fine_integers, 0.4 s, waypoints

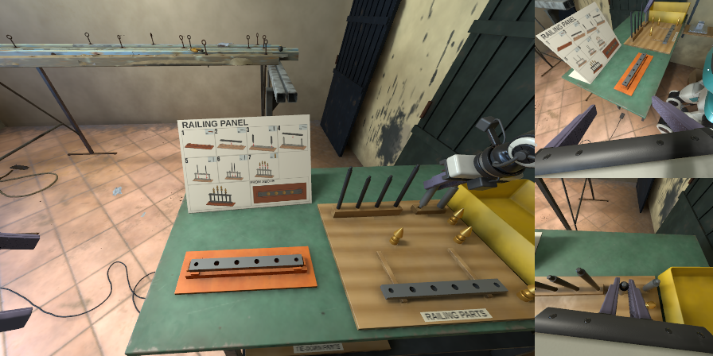R 606 -487 135, 57 -7 -82, -11 -99 0, 19. L 303 351 231, 42 -56 -71, -80 -61 0, 128. Base. Camera 156 -1 525, 78 -1 -63, -1 -100 0
60560,-48689,13531,29591,-1635,9288,1917,30317,35096,23083,23557,-11670,9668,12800,0,0,0

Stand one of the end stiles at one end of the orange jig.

55193,-41010,14930,30039,360,9539,0,30287,35107,23086,23555,-11671,9673,12800,-3,-2,-1
